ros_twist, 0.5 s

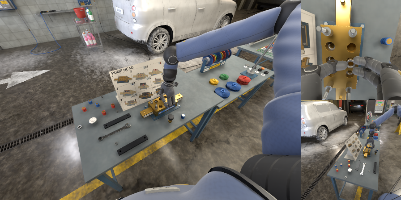R 644 -275 76, 0 0 -100, -96 -28 0, 14, tips 0 -20 159, 15 16 160, -15 16 161. Base. Head -15 46. Camera 134 -27 696, 67 -18 -72, -26 -97 0

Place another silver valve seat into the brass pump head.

twist: {linear: {x: 0.000, y: 0.001, z: -0.009}, angular: {x: 0.00, y: 0.00, z: 0.00}}
gripper: {position: 0.000}
thumb: {thumb_x: 0.000, thumb_y: 0.000, thumb_z: 0.000}
index: {index_x: 0.000, index_y: 0.000, index_z: 0.000}
middle: {middle_x: 0.000, middle_y: -0.002, middle_z: -0.003}
cmd_vel: {linear: {x: 0.000, y: 0.000}, angular: {z: 0.000}}
head: {pan: 0.00, tilt: 0.00}
